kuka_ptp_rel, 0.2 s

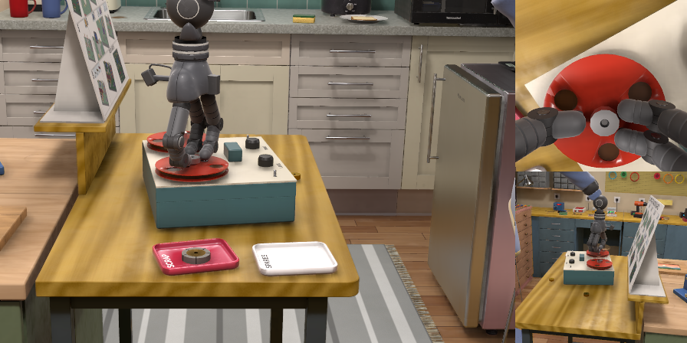R joints 137 1 -136 102 -39 38 -72, 724 84 102, 0 -1 -100, -16 -99 1, 27, tips 0 -26 158, 15 24 160, -15 24 160. Torso joints 548. Base. Camera 355 1443 512, 18 -94 -29, -98 -19 2

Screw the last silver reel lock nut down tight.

PTP_REL {A1 1.93, A2 -1.82, A3 -3.13, A4 0.40, A5 5.04, A6 1.05, A7 -20.87}
GRIP(27.5)
